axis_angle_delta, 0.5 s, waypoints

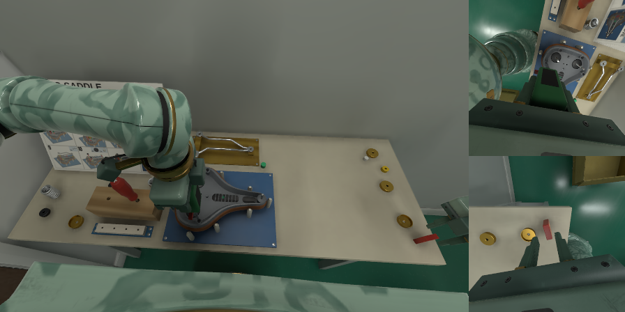R 282 -516 67, 0 0 -100, -97 -23 0, 32. L 276 108 238, 0 1 -100, 100 5 0, 42. Base. Camera 123 4 615, 56 4 -83, 6 -100 0

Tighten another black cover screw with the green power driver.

right position: 0.0 0.0 0.0
left position: 2.8 4.4 1.1; rotation: -0.07 -0.01 1.00 1.0; gripper: 3.1
base: 0.0 0.0 0.0
